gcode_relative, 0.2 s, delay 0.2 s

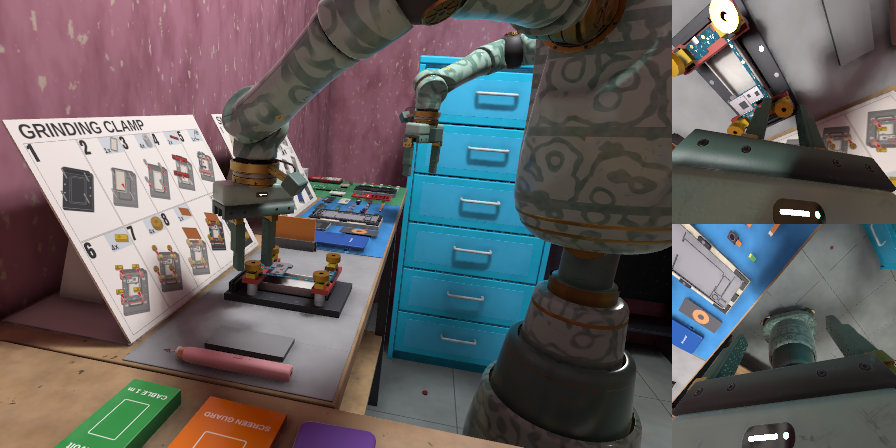R 446 -44 149, 0 0 -100, 0 -100 0, 110. L 317 578 68, 0 0 -100, 17 99 0, 35. Base. Camera -208 950 310, 67 -70 -27, -71 -70 7

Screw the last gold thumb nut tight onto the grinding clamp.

T2 G91 G1 X0.0 Y0.0 Z0.0 A0.0 B0.0 C0.0 S16.3
